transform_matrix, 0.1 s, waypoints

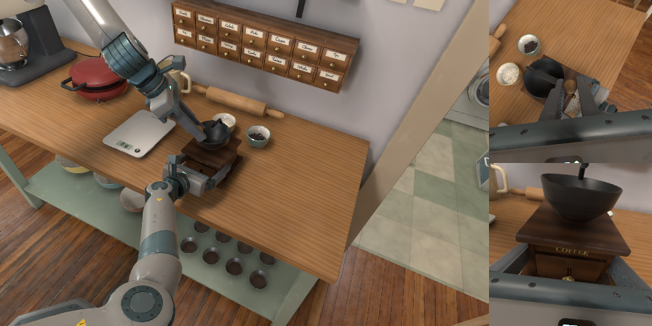R 705 298 919, 68 66 -31, 70 -72 0, 124. L 664 247 1092, 55 -9 -83, -15 -99 0, 26. Camera 536 -337 1606, 29 62 -72, 94 -34 8
right matrix: 0.223 0.696 0.682 0.705 0.216 -0.718 0.662 0.298 0.950 0.000 -0.311 0.919; gripper: 0.124
left matrix: 0.824 -0.150 0.547 0.664 -0.124 -0.989 -0.085 0.247 0.553 0.002 -0.833 1.092; gripper: 0.026

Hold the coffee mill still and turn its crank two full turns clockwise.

right matrix: 0.226 0.696 0.682 0.705 0.218 -0.718 0.661 0.298 0.949 -0.001 -0.314 0.917; gripper: 0.114
left matrix: 0.829 -0.150 0.539 0.632 -0.128 -0.989 -0.079 0.333 0.544 -0.003 -0.839 1.092; gripper: 0.023
